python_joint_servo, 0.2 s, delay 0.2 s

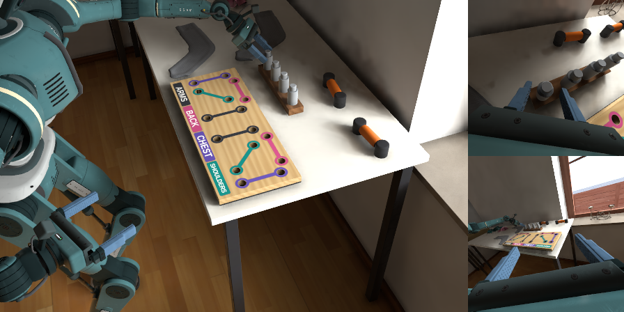R joints -36 29 65 122 129 -76 123, 285 -390 255, 71 70 -10, 69 -72 -5, 110. L joints 54 54 -55 64 -96 42 -21, 653 418 79, 67 -22 -71, -33 -95 -1, 56. Torso joints 385. Base. Camera 542 -1016 983, -1 72 -69, 100 -4 -6
right.servo_j([-0.630, 0.515, 1.133, 2.136, 2.248, -1.334, 2.151])
right.gripper.move(0.110)
left.servo_j([0.947, 0.946, -0.959, 1.126, -1.669, 0.740, -0.373])
left.gripper.move(0.056)
torso.move(0.385)
base.move(0.000, 0.000, 0.000)

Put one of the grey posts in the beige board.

left.servo_j([0.951, 0.833, -0.957, 0.958, -1.645, 0.706, -0.482])
left.gripper.move(0.054)
